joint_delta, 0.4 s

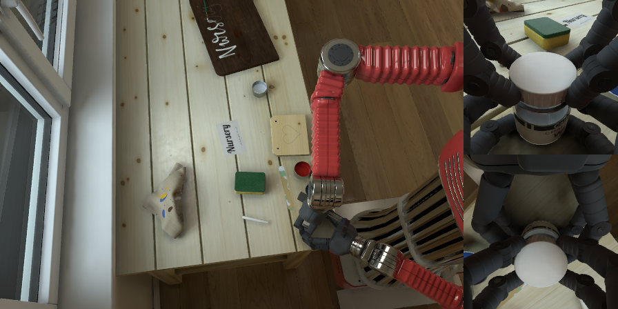R joints 91 21 -98 99 -95 81 -150, 478 -28 70, 1 0 -100, 65 76 1, 28, tips 19 -21 146, 18 22 146, -18 23 146, -18 -23 146. L joints 1 10 -29 119 -161 43 -103, 477 -26 27, 69 -62 -38, -67 -75 0, 41, tips 19 29 146, 18 -28 145, -18 -29 145, -18 30 146. Torso joints 381. Camera 699 234 1167, -2 -41 -91, -99 12 -3

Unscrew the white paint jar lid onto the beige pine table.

R509501507503510510490485t498513496i502482494m502482494r502519493 L501501500498501497499485t500477492i501530489m501532488r501464485
